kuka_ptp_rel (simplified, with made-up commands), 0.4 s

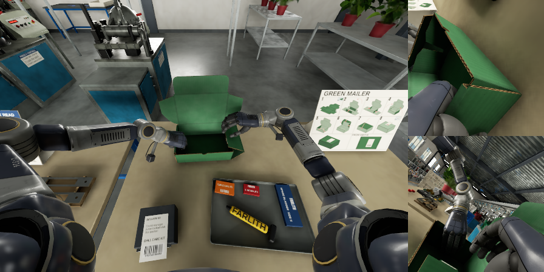R joints 44 56 -64 62 127 -82 -86, 521 -108 911, -1 67 -74, -1 74 67, 39, tips 15 15 125, 21 70 125, 4 70 125, -12 70 122, -27 73 109. L joints 44 89 -117 91 106 -27 -63, 516 129 799, 37 9 -93, -1 100 9, 4, tips 15 -33 123, 19 -52 124, 4 -51 124, -12 -52 120, -28 -51 109. Torso joints 519. Base. Head 0 50. Camera 110 0 1376, 64 0 -77, 0 -100 0

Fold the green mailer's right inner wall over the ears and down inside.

R: SET_thumb({thumb_x -0.1, thumb_y 5.7, thumb_z 0.2})
L: GRIP(0.0)
L: SET_index({index_x -0.2, index_y 1.3, index_z -0.3})
